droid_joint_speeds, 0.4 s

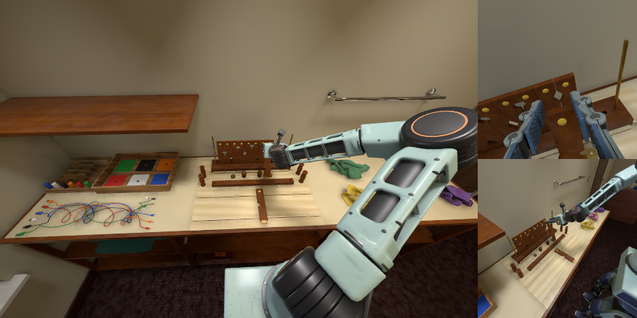R joints 58 58 64 127 27 -49 115, 640 -59 271, 84 -8 -53, -9 -100 1, 40. Torso joints 455. Base. Camera 1 132 814, 71 -3 -70, -4 -100 0

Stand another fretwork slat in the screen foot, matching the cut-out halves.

[0.38, 0.69, -0.04, -0.38, -1.42, 0.18, 0.19, 0.77, 0.000, 0.000, 0.000, 0.000]
